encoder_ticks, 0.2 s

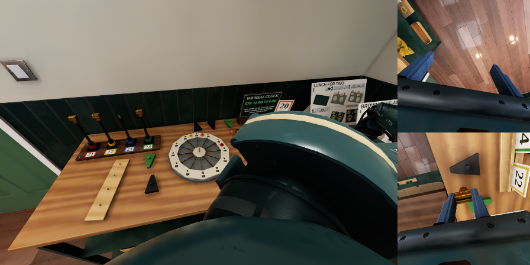R joints 97 139 -102 49 -88 81 -138, -183 -747 120, 2 0 -100, 75 -66 1, 30. L joints -31 79 55 122 94 -115 32, 289 436 287, 1 1 -100, -12 99 1, 110. Torso joints 432. Base. Head -53 40. Camera 78 -71 569, 46 -61 -64, -80 -60 0
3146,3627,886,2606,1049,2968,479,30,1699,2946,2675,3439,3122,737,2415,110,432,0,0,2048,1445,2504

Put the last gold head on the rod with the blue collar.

3145,3628,887,2610,1049,2967,480,16,1699,2945,2676,3439,3121,737,2414,110,432,19,21,2065,1446,2504
